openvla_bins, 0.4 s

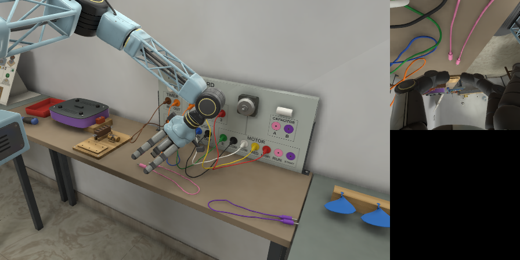R -129 78 1002, -64 59 49, -41 29 -87, 22, tips 0 -24 158, 30 124 157, 0 21 160, -30 125 157. Camera 601, 2 -89 -45

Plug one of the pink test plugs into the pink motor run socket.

122 128 135 130 111 125 36 128 128 128 128 128 128 128 128 128 128 128 128
